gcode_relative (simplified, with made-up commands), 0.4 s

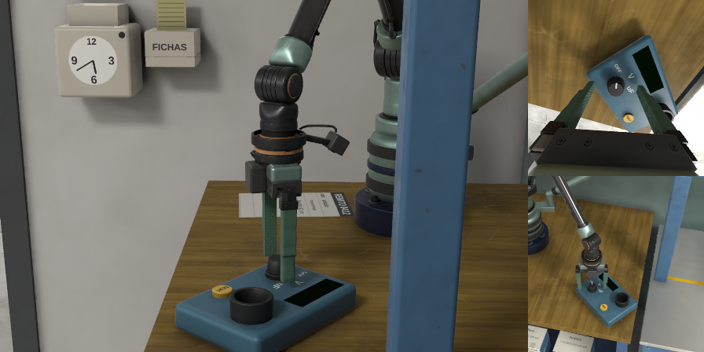R 306 250 860, -1 -1 -100, 3 100 -1, 80. Camera 574 1138 1232, -26 -93 -27, -96 27 0

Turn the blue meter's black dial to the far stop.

G91 G1 X-0.2 Y-0.1 Z0.2 A0.0 B0.0 C0.0 S40.0
